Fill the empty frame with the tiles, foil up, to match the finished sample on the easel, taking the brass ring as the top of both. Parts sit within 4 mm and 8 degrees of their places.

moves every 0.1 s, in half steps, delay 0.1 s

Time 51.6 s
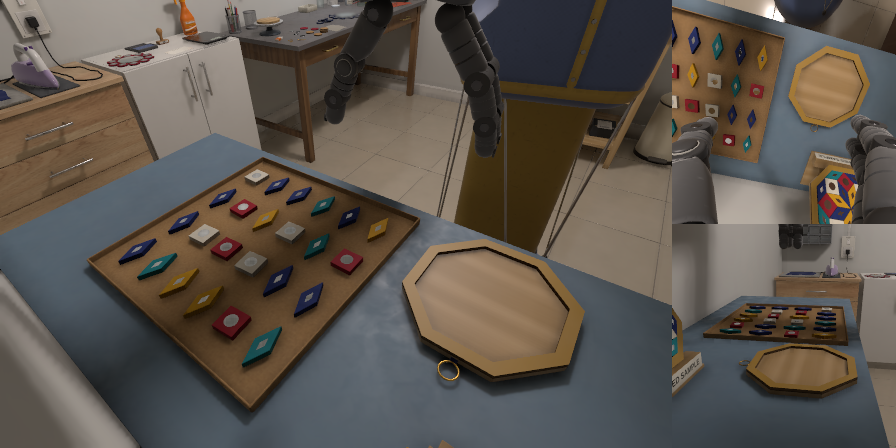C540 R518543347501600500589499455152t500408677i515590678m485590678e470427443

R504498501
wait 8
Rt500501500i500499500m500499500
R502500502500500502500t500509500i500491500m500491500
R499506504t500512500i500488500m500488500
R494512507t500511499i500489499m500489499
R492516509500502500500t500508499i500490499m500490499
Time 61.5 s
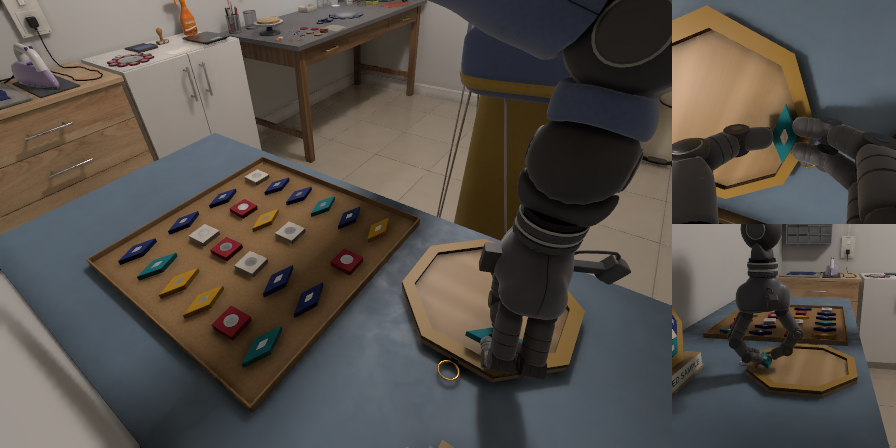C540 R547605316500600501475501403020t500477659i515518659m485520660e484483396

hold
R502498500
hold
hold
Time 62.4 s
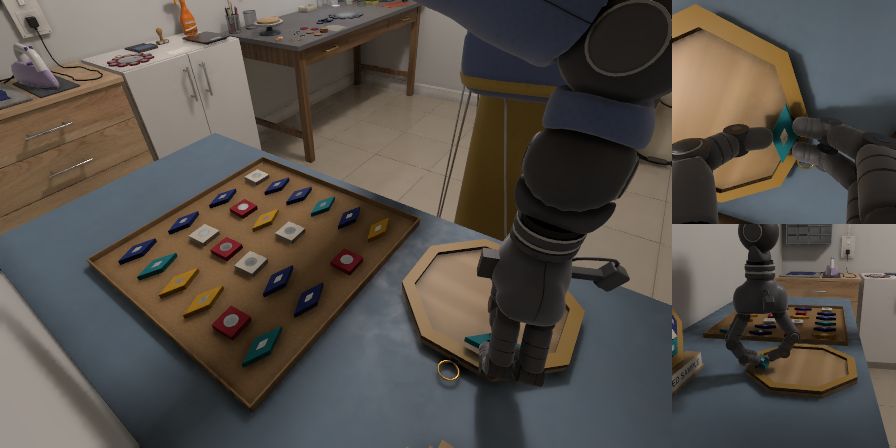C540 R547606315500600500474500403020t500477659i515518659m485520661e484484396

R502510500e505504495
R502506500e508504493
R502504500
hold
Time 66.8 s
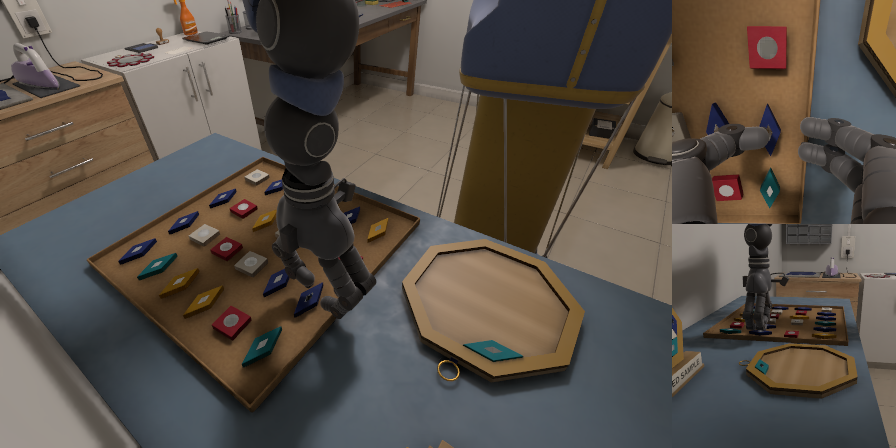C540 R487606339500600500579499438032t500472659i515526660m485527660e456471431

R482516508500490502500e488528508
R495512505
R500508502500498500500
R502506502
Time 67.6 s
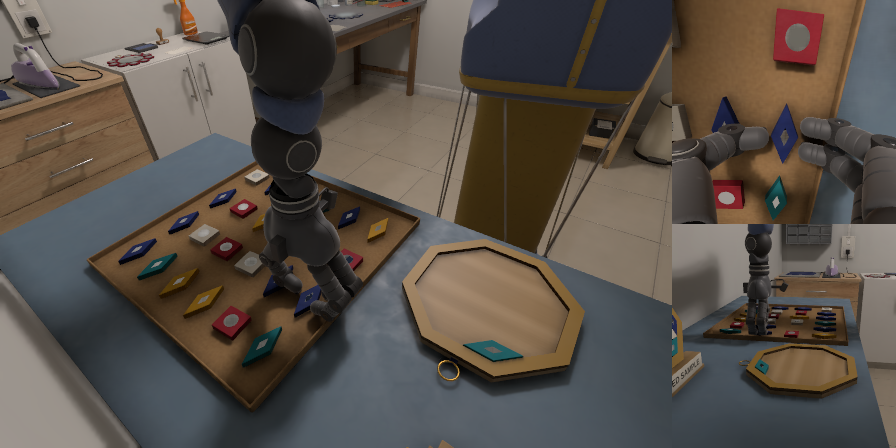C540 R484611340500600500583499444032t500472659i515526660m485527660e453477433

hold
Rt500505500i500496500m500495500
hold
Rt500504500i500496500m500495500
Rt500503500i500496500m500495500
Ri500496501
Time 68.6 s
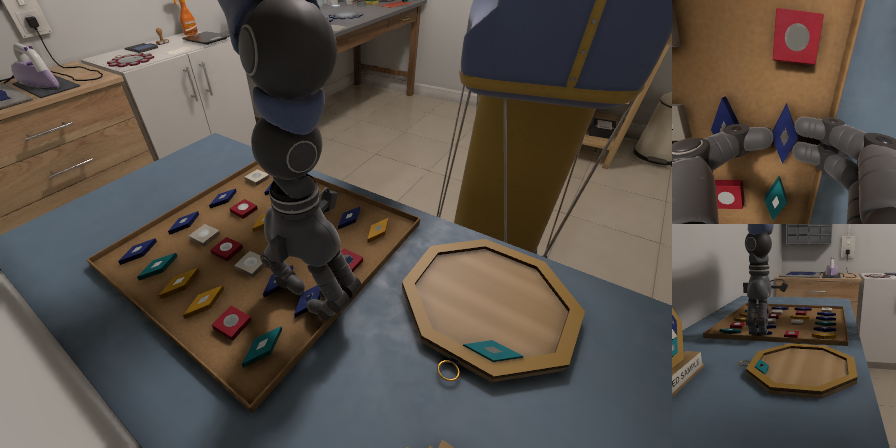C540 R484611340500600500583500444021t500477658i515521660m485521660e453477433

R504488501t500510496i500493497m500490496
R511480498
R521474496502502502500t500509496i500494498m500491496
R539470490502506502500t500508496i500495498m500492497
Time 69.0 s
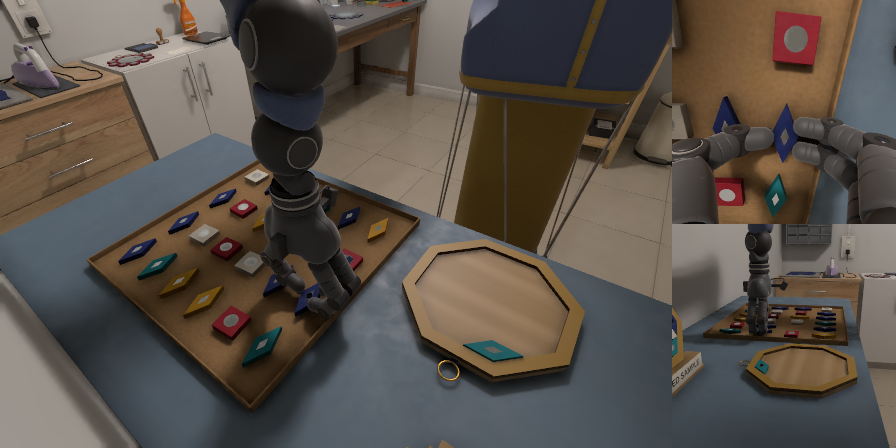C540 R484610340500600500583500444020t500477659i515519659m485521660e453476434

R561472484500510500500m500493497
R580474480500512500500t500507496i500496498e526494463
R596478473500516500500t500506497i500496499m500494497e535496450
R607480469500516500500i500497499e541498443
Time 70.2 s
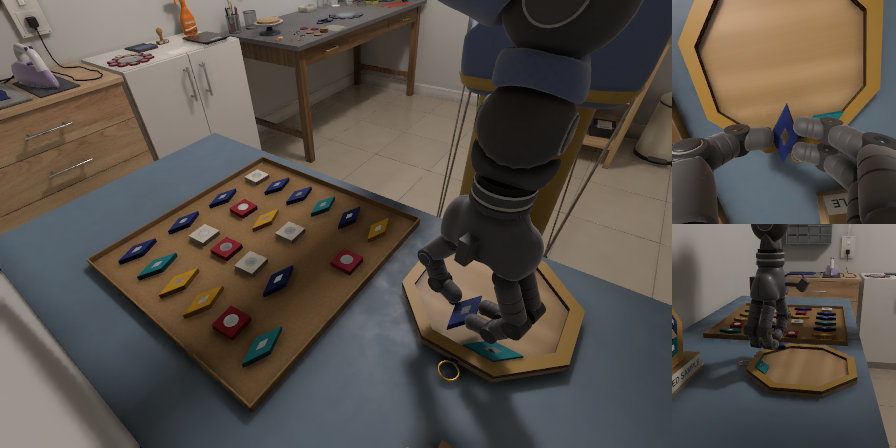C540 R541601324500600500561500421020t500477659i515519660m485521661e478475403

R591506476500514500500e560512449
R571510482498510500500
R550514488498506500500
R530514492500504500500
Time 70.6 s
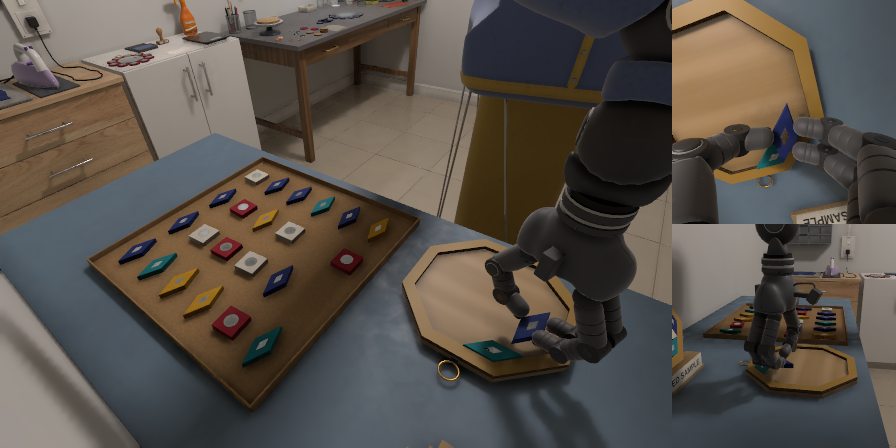C540 R560603319500600500553500415020t500477659i515519660m485521661e490478392

R515510497t500504498i500498499
R508508500m500496498
R504504501498500500500i500499499
hold
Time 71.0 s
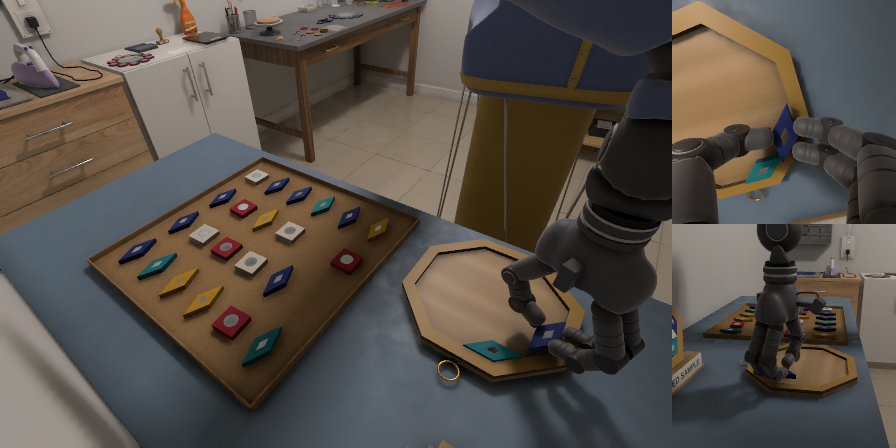C540 R564605318500600501551501414020t500477659i515519660m485521661e493481389

hold
R502498502i500498499
R501500504m500495498
R503504503
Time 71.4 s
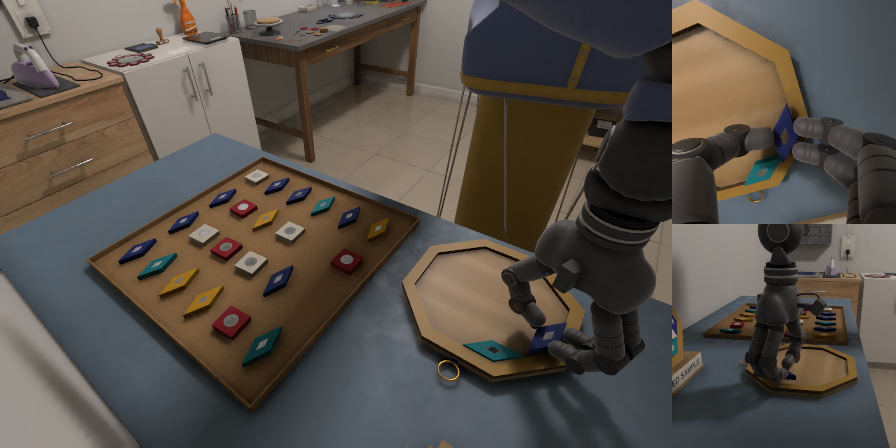C540 R564606318500600500551500414020t500477659i515519659m485521661e493481390

R504506501
R502508500
R502508500
R502506500t500505497
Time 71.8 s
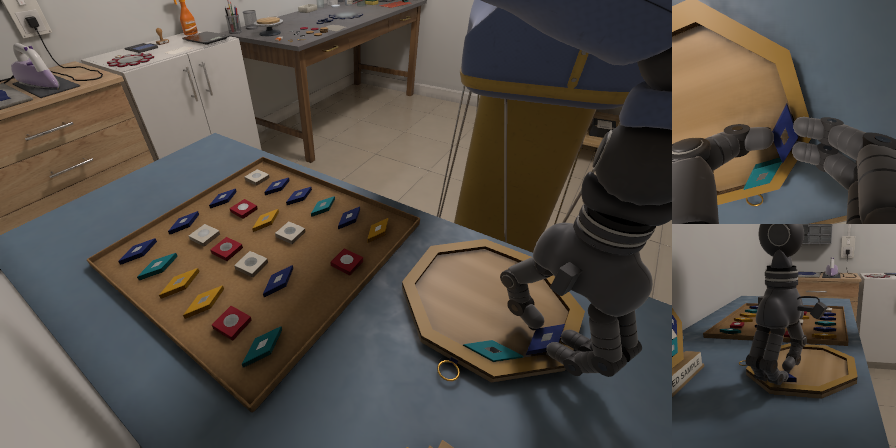C540 R564607318500600500551500414020t500477659i515519659m485521661e493482390

R502504500i500497499m500494497
R502502500
R504500499t500506497
hold
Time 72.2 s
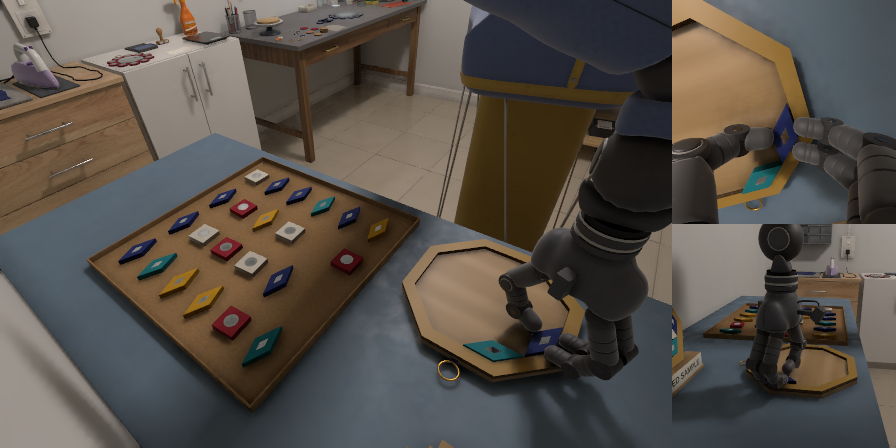C540 R564609318500600500551500414020t500477659i515519659m485521661e493483389

R504498499i500496499
Rm500493497
hold
hold
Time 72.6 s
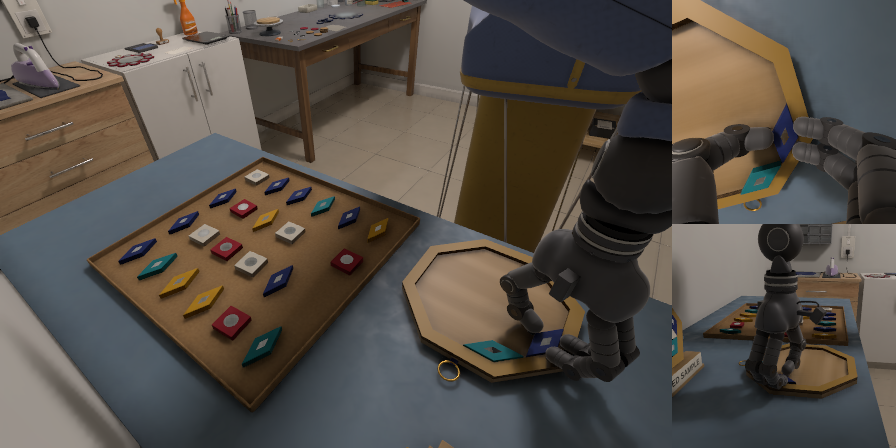C540 R564609317500600500551500414020t500477659i515519660m485521661e493483389

Rt500503499i500498500m500497499
Rt500501500i500501500m500501500
Rt500499500i500502500m500502500
Rt500497500i500504500m500503500
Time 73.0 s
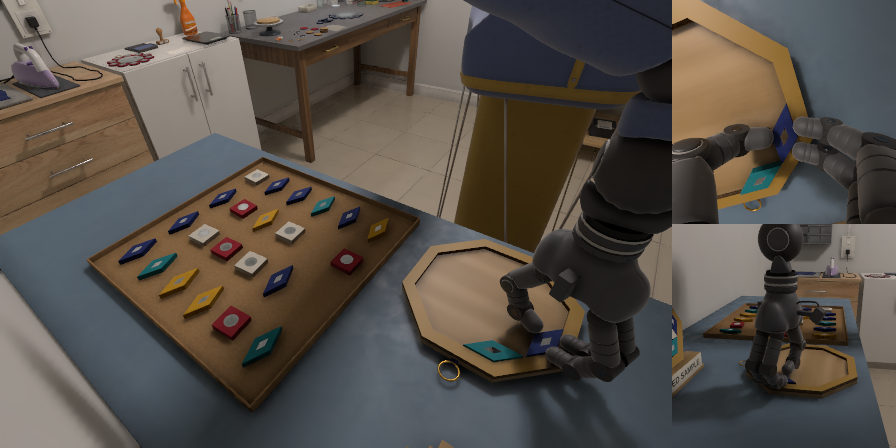C540 R564609317500600500551500414020t500477659i515519660m485520661e493483389

Rt500495500i500505500m500505500
Ri500506500m500505500
hold
hold
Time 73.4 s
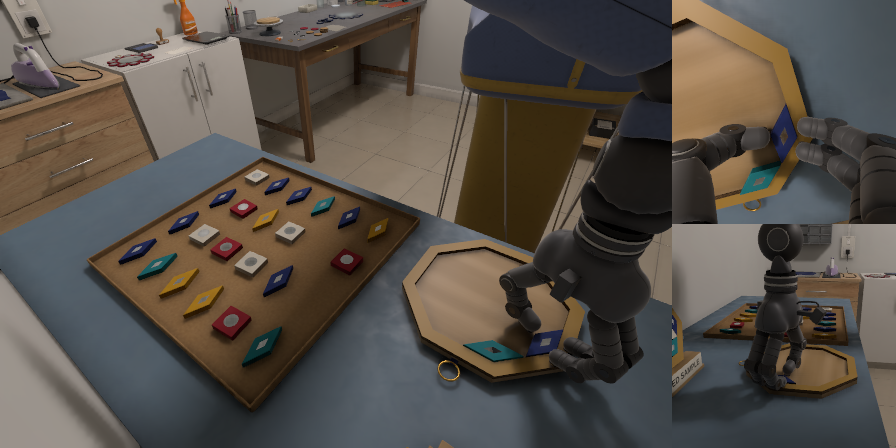C540 R564609317500600500551500414028t500473659i515523660m485524661e493483389

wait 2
R502494500
R502490500m500500499
R498484502
R491476502
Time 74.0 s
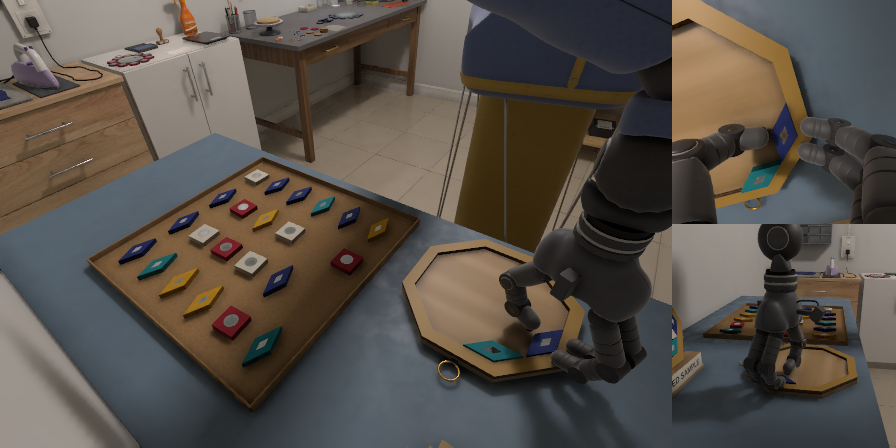C540 R564608317500600500551500414032t500472659i515527660m485527660e493483389

R475472501500498500500
R454472503502494500500e475482521
R432478504502492500500e465482529
R413484504500490500500e455486538
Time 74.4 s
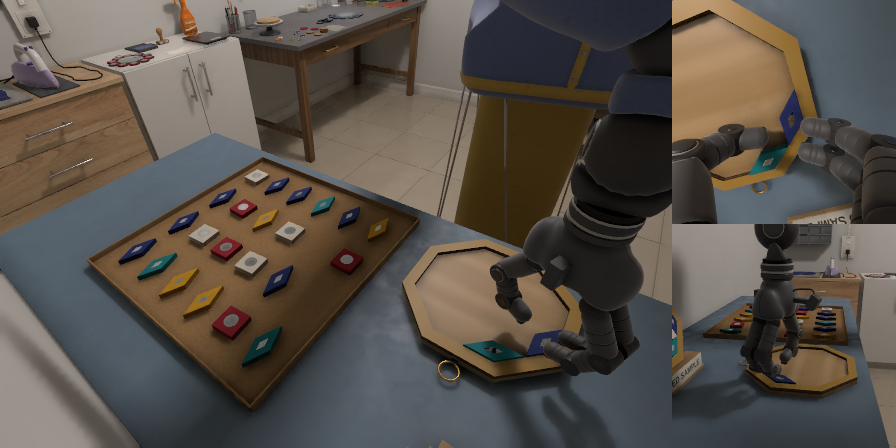C540 R559604318500600500553500415033t500472659i515527660m485527660e490480392

R401490504500490500500e452488541
R399492503500490500500e454490541
R401494506500488500500
R399496505500488500500
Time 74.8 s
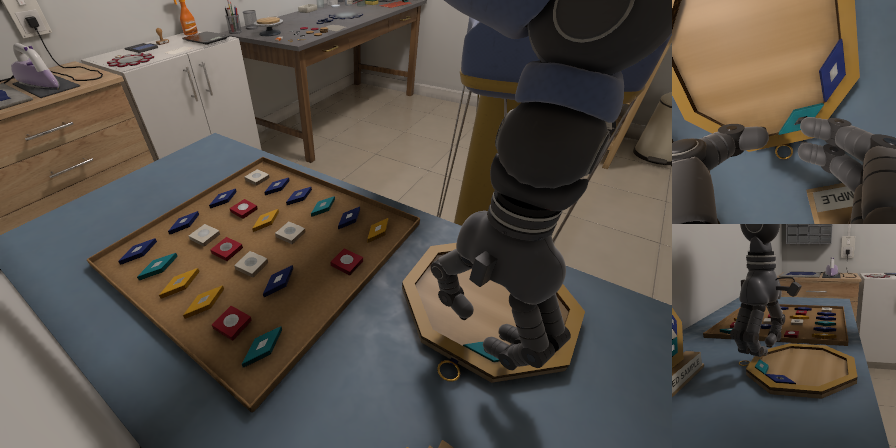C540 R539602318500600500559500419033t500472659i515527660m485527660e480476401

R399498505500490502500
R399500503502490502500e469498532
R401500504502488502500e473496529
R401500504500488500500e473498529
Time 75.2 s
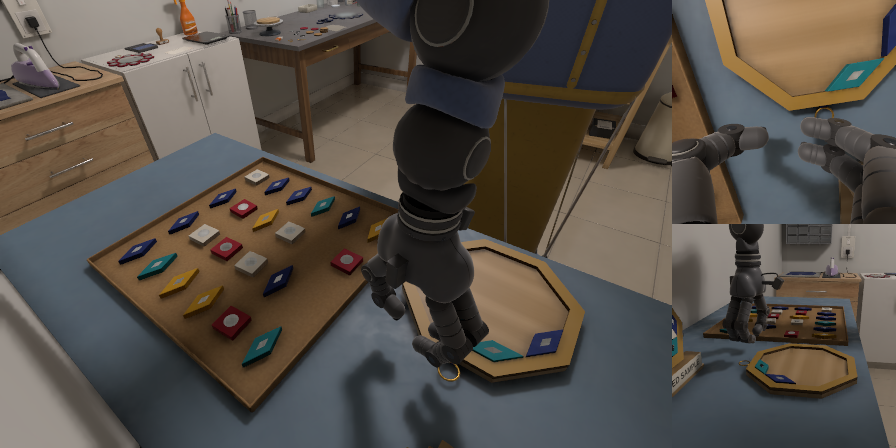C540 R517602319500600500566500424033t500472659i515527660m485527660e471475409

R401504506500488500500e473504529
R399506505500490502500e476506526
R401508506500490502500e479510522
R401510506500488502500e482510519
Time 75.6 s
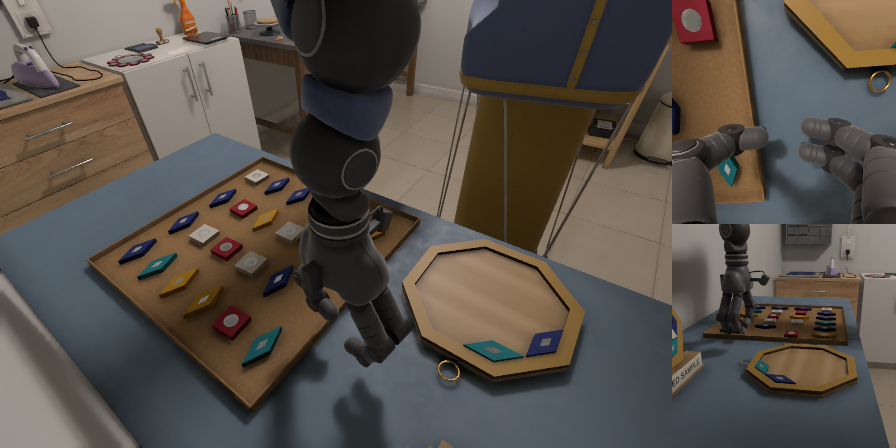C540 R495603319501600500572500430033t500472659i515527660m485527660e466475416

R407512505500490502500e485514515
R422514504500492502500e490514508
R440516504500494502500
R459516501500496502500
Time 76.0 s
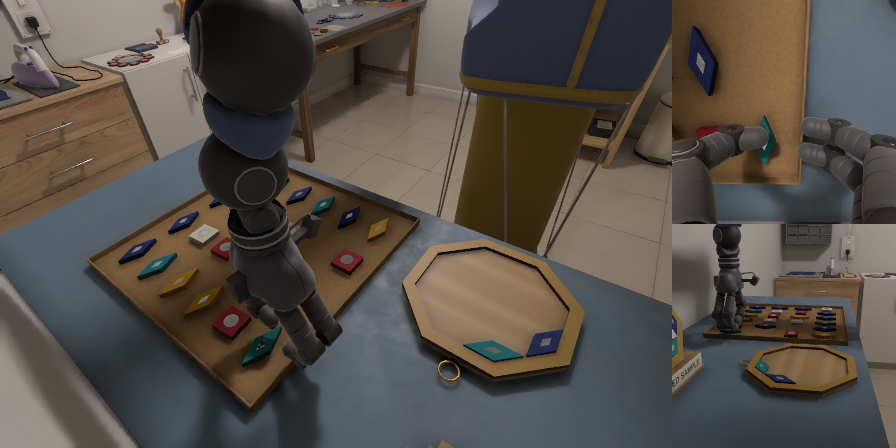C540 R475606320500600500577500436033t500472659i515527660m485527660e462476420

R477514501
R492512500500498500500
R498508502
R500504500
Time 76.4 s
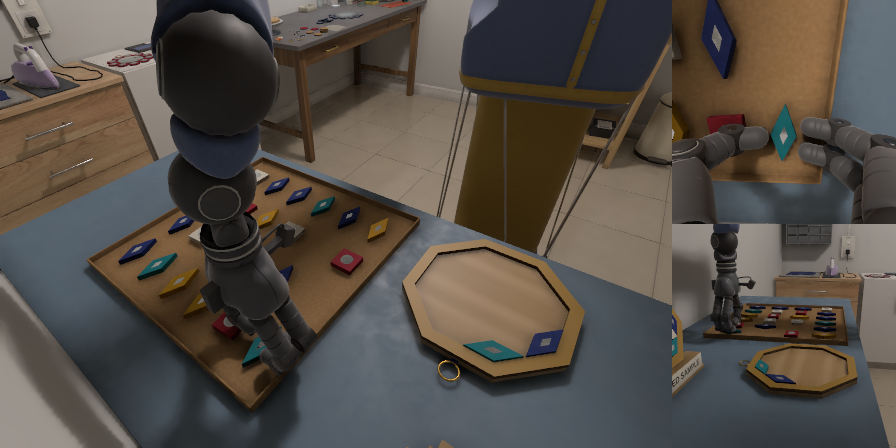C540 R469610320500600501578500438033t500472659i515527660m485527660e461478420

R502500500
R504500501
R503498503
hold
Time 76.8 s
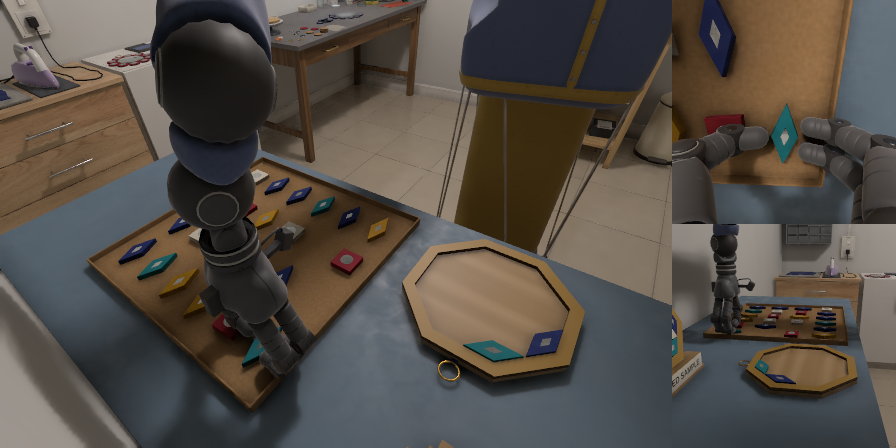C540 R469611320500600501578500438033t500472659i515527660m485527660e461479420

hold
hold
Rt500505499i500495500m500495500
hold
Rt500505500i500495500m500495500
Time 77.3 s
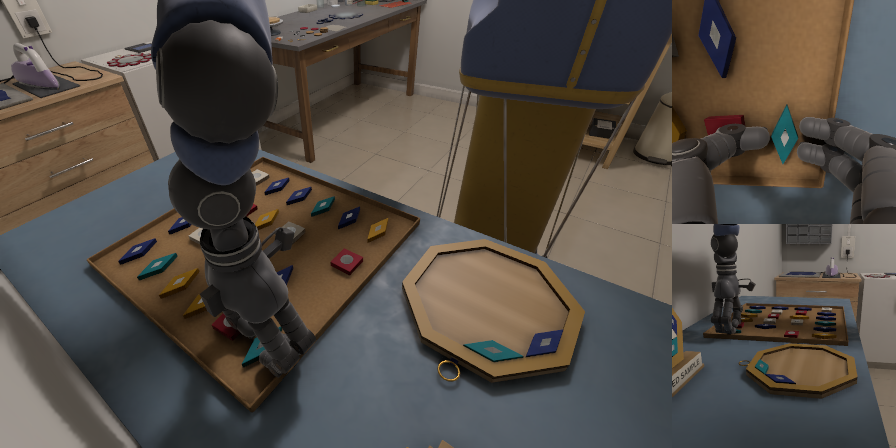C540 R469611320500600501578500438030t500473659i515526660m485526660e461479420

Ri500495500m500495500
Rt500502500
Rt500499499i500499499m500499499
Rt500504497i500497498m500496498
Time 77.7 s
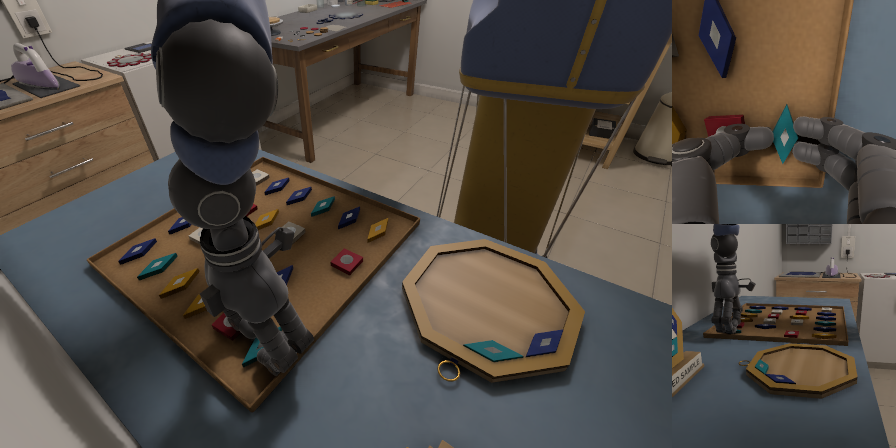C540 R469611320500600501578500438021t500477659i515519660m485521660e461479420

Rt500507495i500495497m500493496
R504494501
R504488501t500507497i500494498m500493498
R512482502498498502500t500506498i500495499m500494498
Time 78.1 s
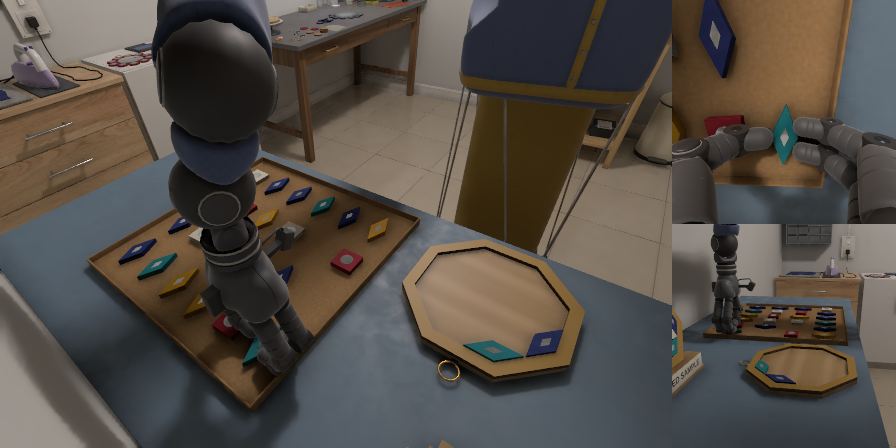C540 R469611320500600501578500438020t500477658i515519659m485521660e461479420

R522476503i500496499
R540472504500496500500m500495498
R562472507502494500500t500505497i500497498
R582476509500490500500t500504498m500496498e513484488
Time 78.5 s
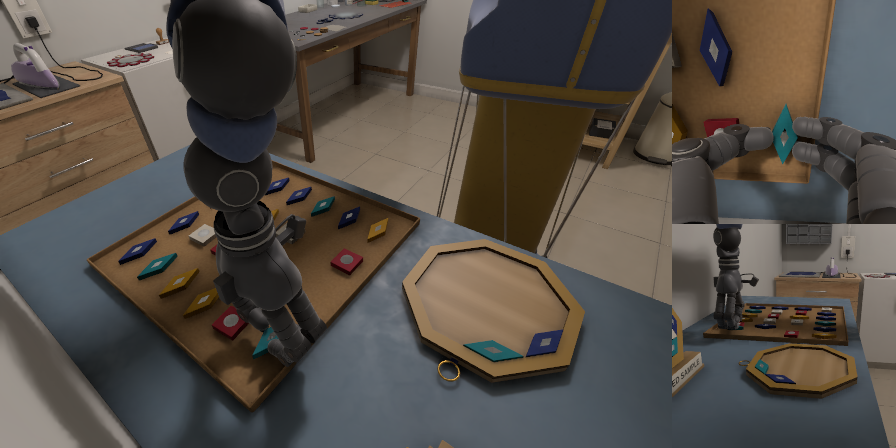C540 R474606321500600500580500440020t500477659i515518660m485520660e461477421

R600480511500488500500i500498499e518482483
R610480513500488500500e521486478
R614484514500488498500e521494476
R616488512500488498500e522496474
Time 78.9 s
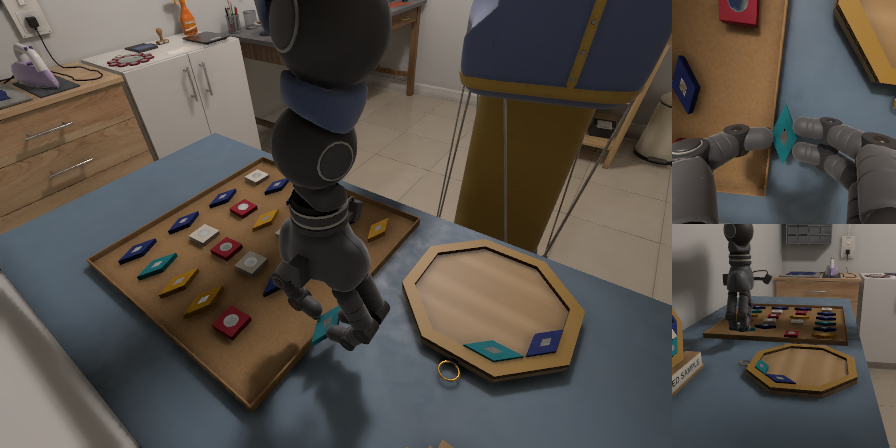C540 R495603323499600500585501447020t500477659i515518660m485520660e464472419

R612492513500488498500e527498469
R612492513500486500500
R616492514500486500500
R614492512502488498500
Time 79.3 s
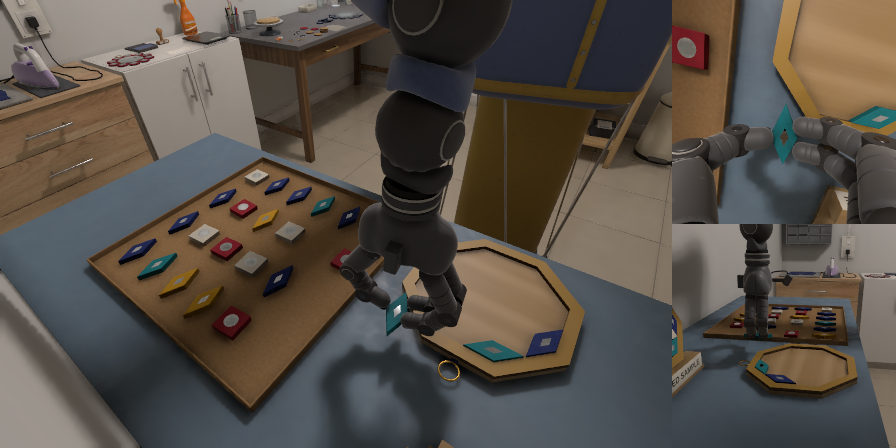C540 R519601326499600499589500455020t500477659i515518660m485520660e469470414

R614494512502488498500t500503498e539498459
R610498513500488500500e544496458
R614498514500486500500
R616500514500486498500
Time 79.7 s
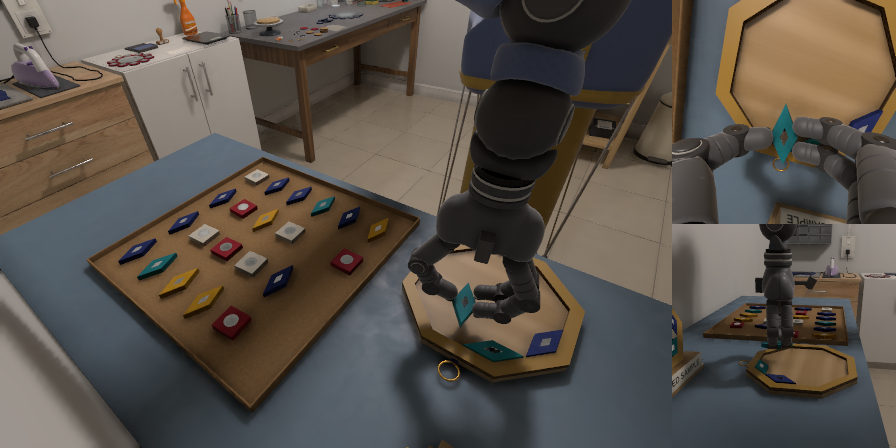C540 R542601329499600500593501463020t500477659i515518660m485520660e478468405

R616502512500488498500
R604506512500488500500t500504498e550512455
R592508509500490500500e549508459
R572510509500492498500e539510469
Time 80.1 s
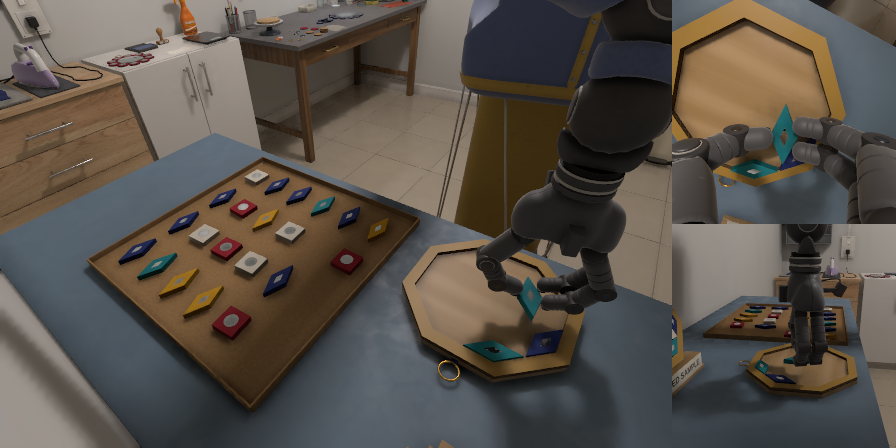C540 R562602331499600500596501471020t500477659i515518660m485520660e489470396

R552514507500494498500
R532512505
R518510504
R508506502
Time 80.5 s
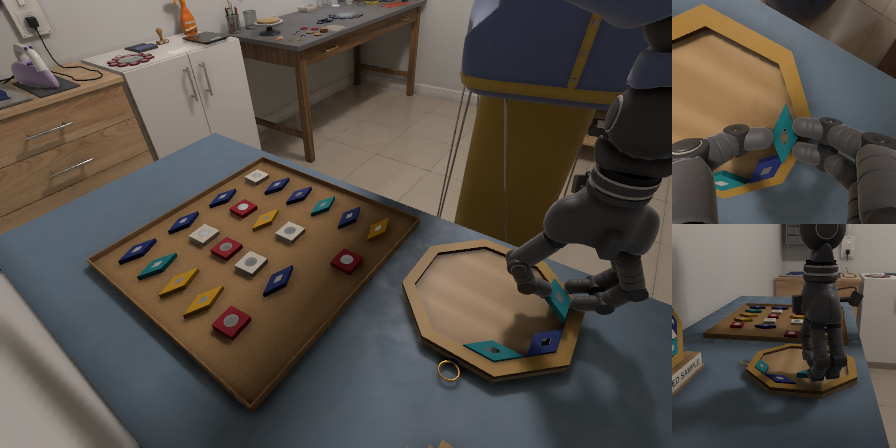C540 R574605332500600500597500475020t500477659i515518660m485520660e495471390

R504504501
hold
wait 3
R502500500
R502504500
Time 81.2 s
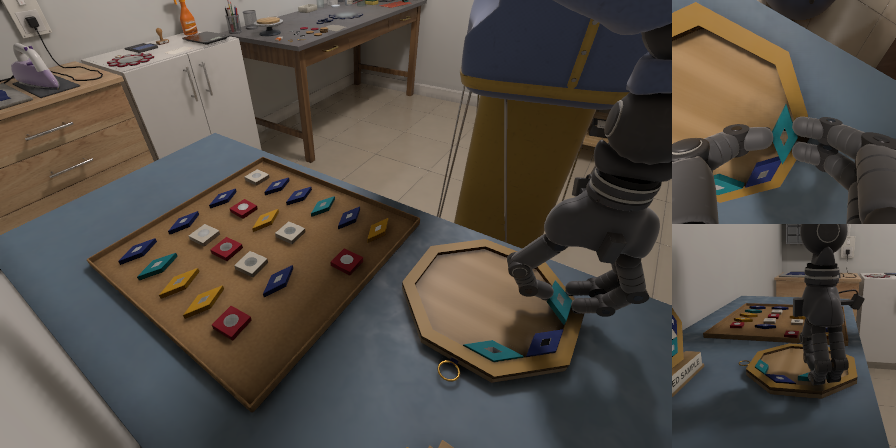C540 R574606332500600500597500475020t500477659i515518660m485520660e496473390

R502506500
R504508501
R504506501
R502506500
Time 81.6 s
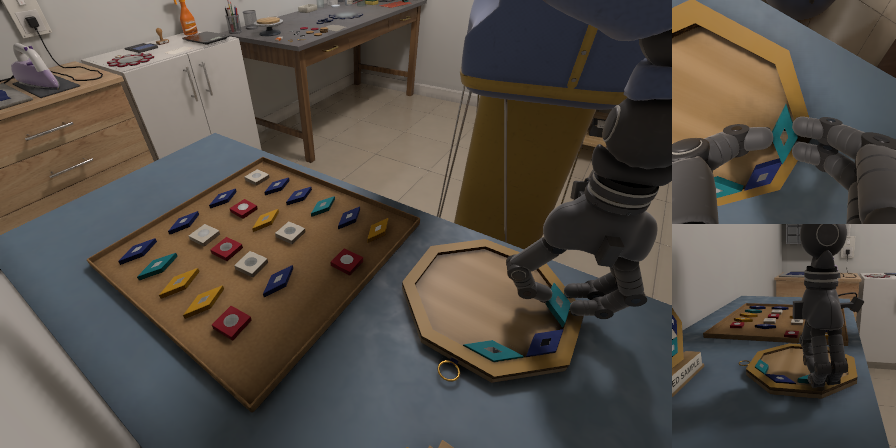C540 R574607332500600500597500475020t500477659i515518660m485520660e496474390

R502504500
R504502501
R506500499
hold
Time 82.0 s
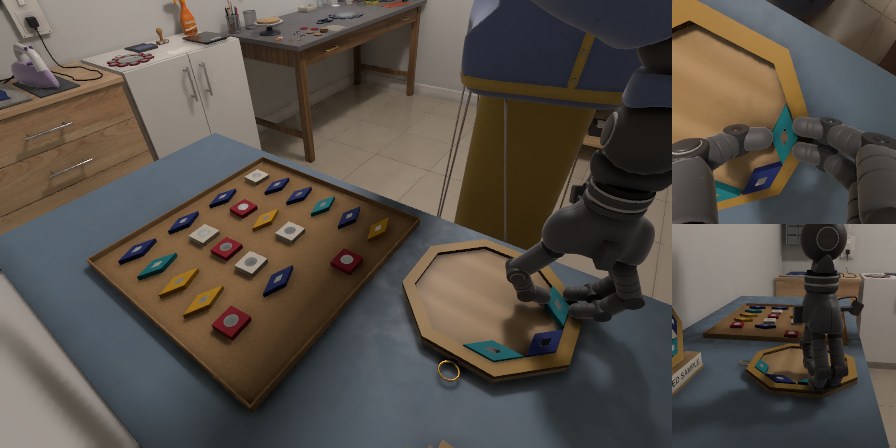C540 R575609332500600500597500475020t500477659i515518660m485520660e496475389

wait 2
Rt500502499i500499499m500498499
Rt500499500i500499500m500499500
Rt500498500i500502500m500502500
Rt500497500i500503500m500503500
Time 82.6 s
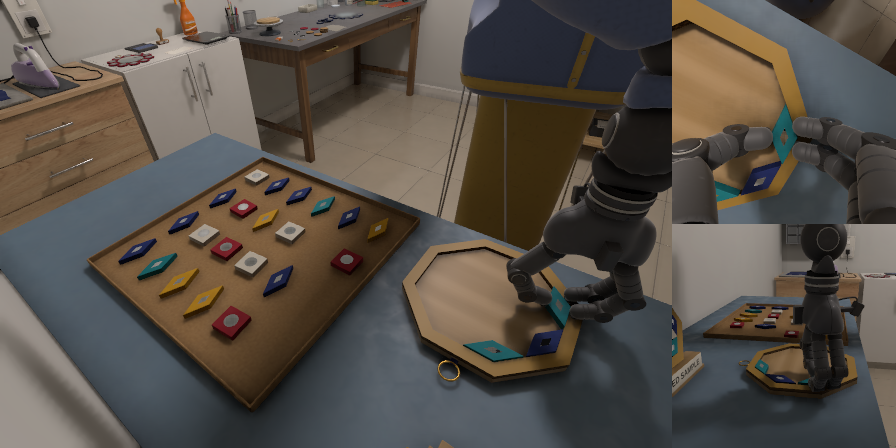C540 R575609332500600500597500475021t500476659i515518660m485520660e496475389

Rt500495500i500508500m500506500
Rt500497500
hold
hold
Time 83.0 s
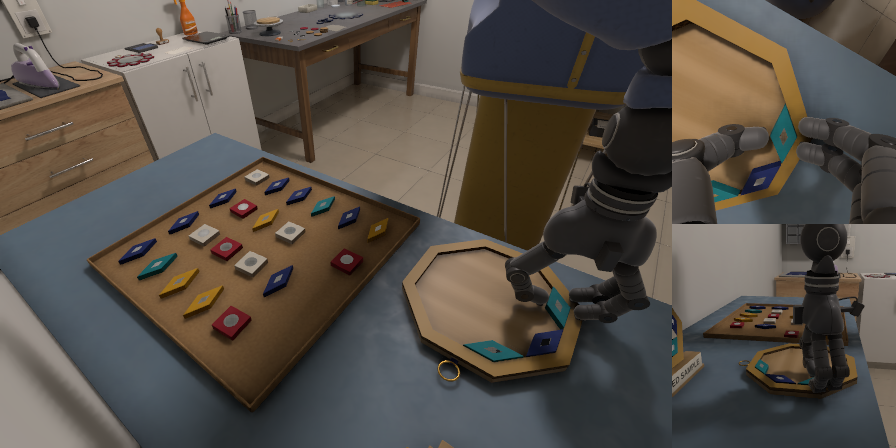C540 R575609332500600500597500475031t500472659i515525660m485526660e496475389

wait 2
R504496501
R504490501
R499482504
R492474509500502500500
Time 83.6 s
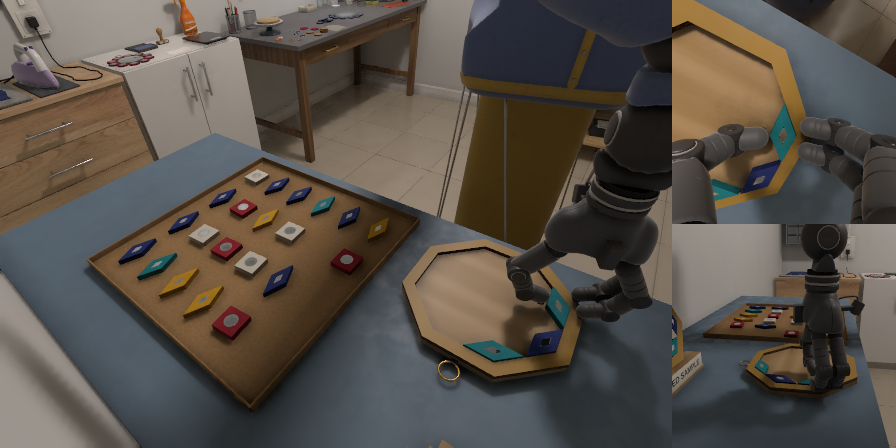C540 R575608332500600500597500475032t500472659i515526660m485526660e496475389

R477472520500504500500
R458474536500506500500e458478536
R438480550500510500500
R423484563500512500500
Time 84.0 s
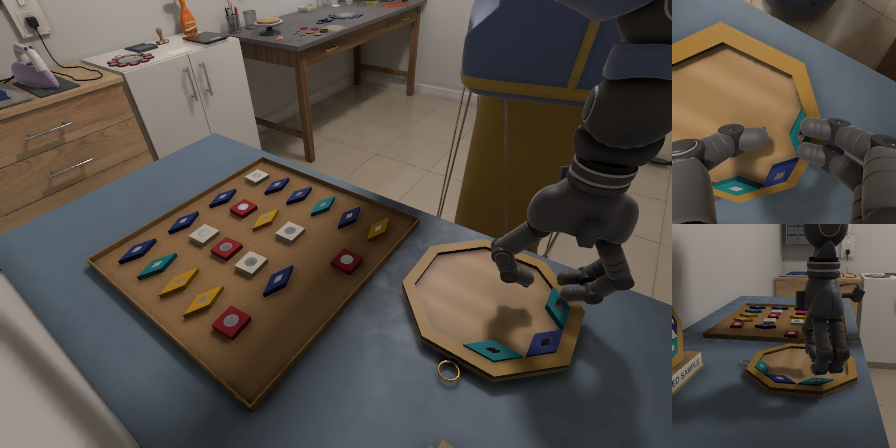C540 R568603337500600499596500471032t500472659i515526660m485526660e491471394

R416490570502514500500
R413492574502514500500e423496576
R413496574502514500500e424496580
R413498572502514500500e425500584
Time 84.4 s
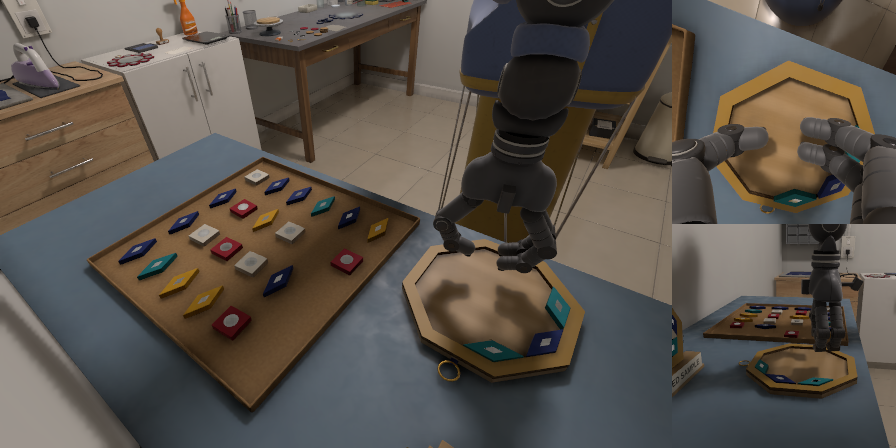C540 R550601352500600499593499462032t500472659i515526660m485526660e474469409

R411500571502514502500e429504585
R413502572502514502500e432508588
R413504572500514500500e433510596
R413506574502514500500e436512599
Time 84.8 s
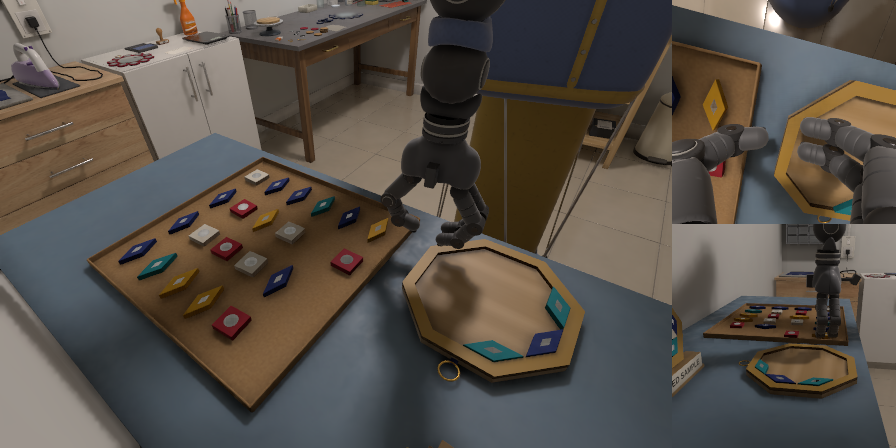C540 R534602364500600499589500454032t500472659i515526660m485526660e459469427

R411508571502514500500e442514600
R414510570502512502500e446516601
R419512565500512502500e453520598
R432516559500512500500e461522588
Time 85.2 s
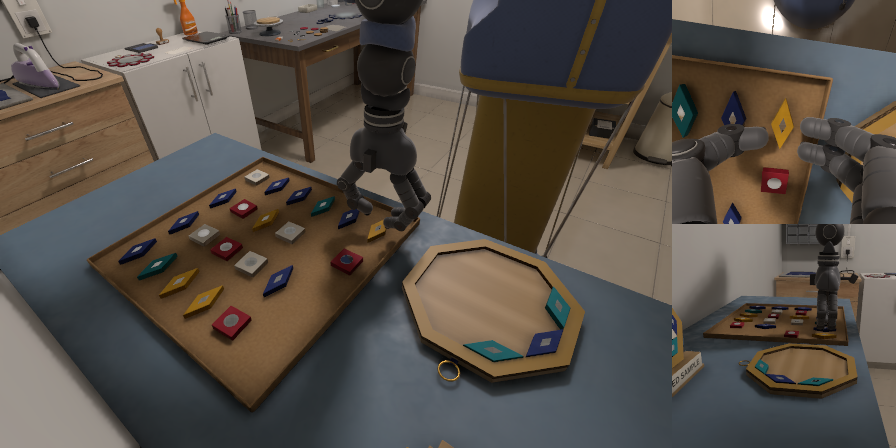C540 R512604381500600500583500445032t500472659i515526660m485526660e446471449

R447518546502508500500
R465518531502506502500
R480516518
R490512508
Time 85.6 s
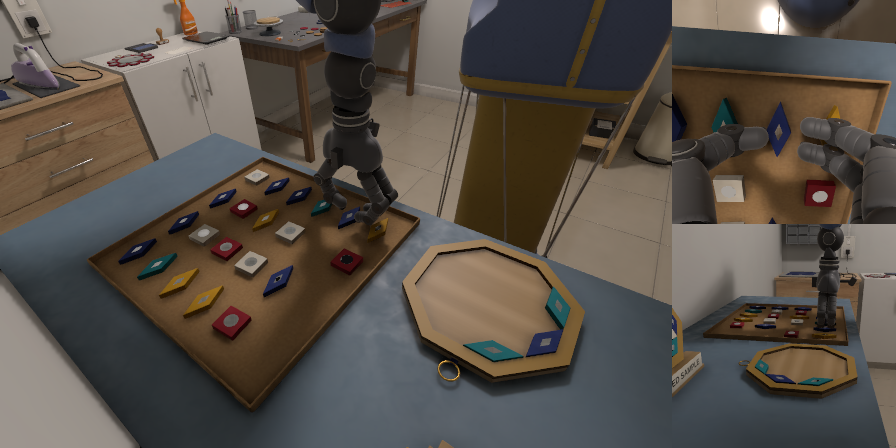C540 R502609390500600500580500440032t500472659i515526660m485526660e440475463

R497508503
R502506500500500500500
hold
R502500500
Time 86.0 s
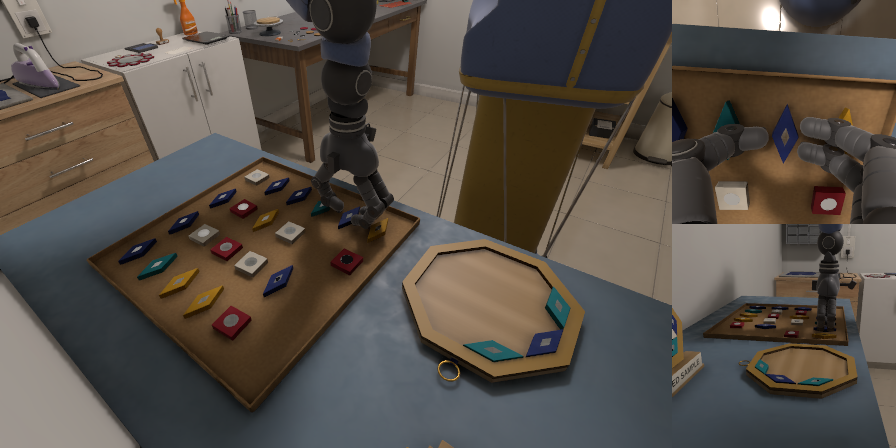C540 R501611390500600500580500440032t500472659i515526660m485526660e439477464

hold
hold
hold
Rt500507500i500495500m500495500
hold
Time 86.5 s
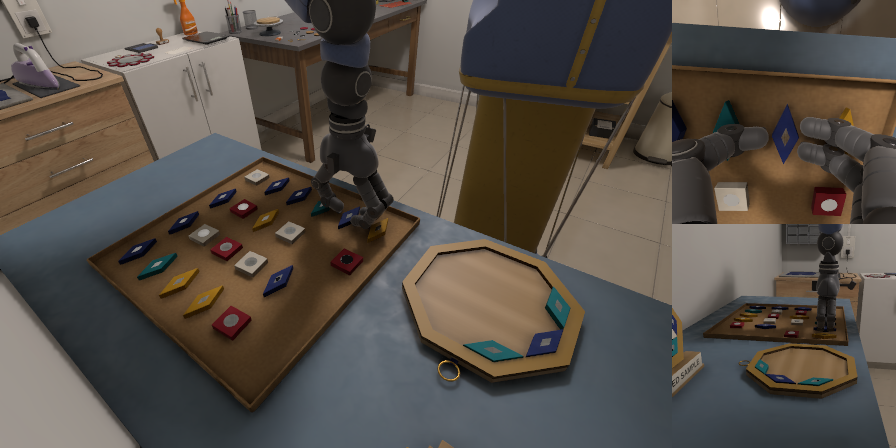C540 R500611390500600500580500440032t500472659i515526660m485526660e439477464

Rm500495500
Rt500503500i500496500m500496500
Rt500499499i500499500m500498499
Rt500504497i500496498m500495497
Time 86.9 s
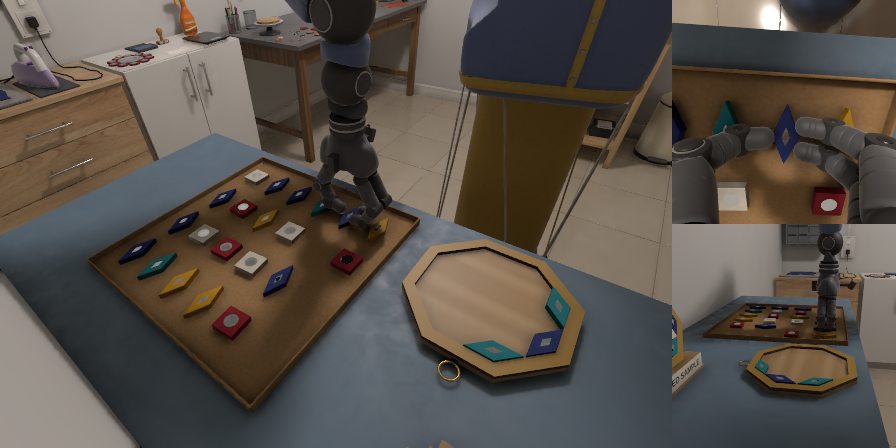C540 R501611390500600500580500440021t500478659i515520660m485522661e439477464

Rt500508494i500493496m500491495
Rt500509495
R504494501t500510495i500493497m500490496
R504488501t500507497i500495499m500493497
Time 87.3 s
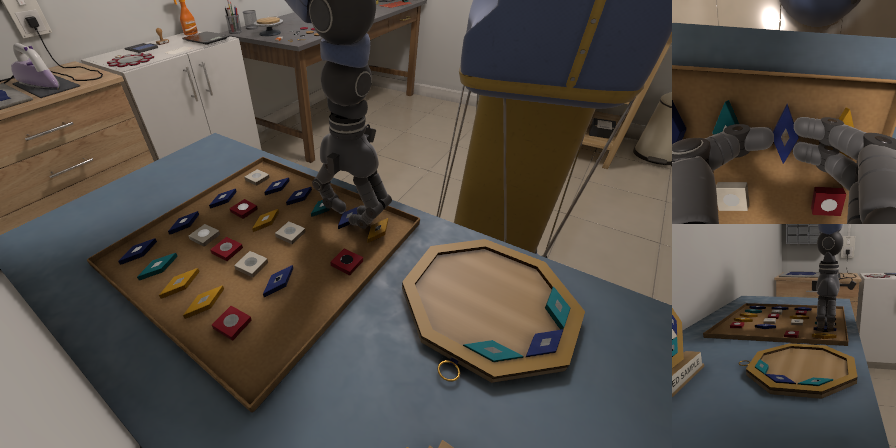C540 R501611390500600500580500440020t500478658i515519659m485521660e439477464

R509482498500498500500t500506497i500496499m500493498
R516476491500494500500m500494498
R530472484500486500500t500505498
R544474477500480500500i500497499e518478461
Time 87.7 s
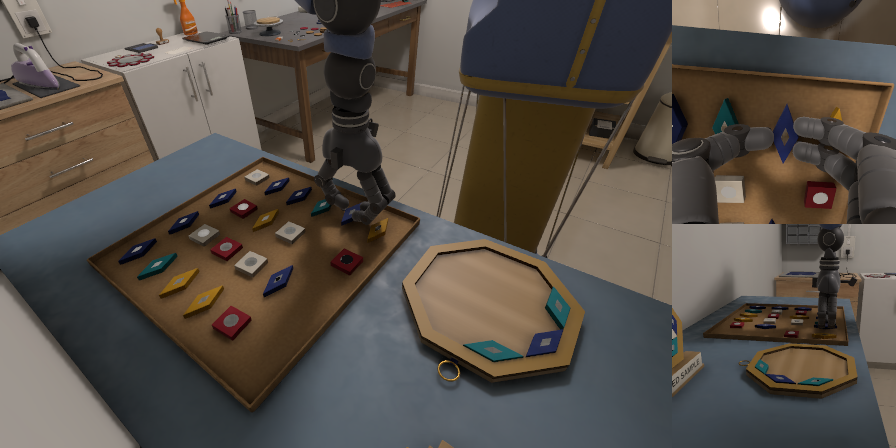C540 R503608389500600500582500442020t500478658i515519659m485521661e439475463

R558476469500474500500m500495498
R568478461500468500500t500504498i500498499
R574482458500466500500
R576486459500466500500m500496498e539486424
